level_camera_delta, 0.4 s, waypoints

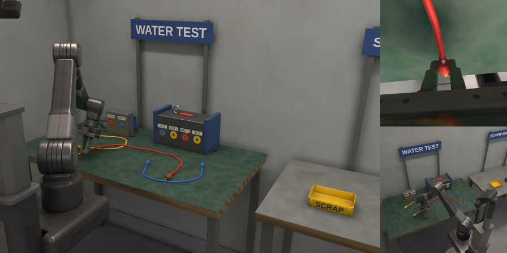R -503 666 1593, -22 91 -36, 86 1 -52, 17. Base. Camera 712, 1 32 95, 100 -2 0

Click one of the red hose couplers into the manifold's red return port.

R497477543499554501483 B500500500
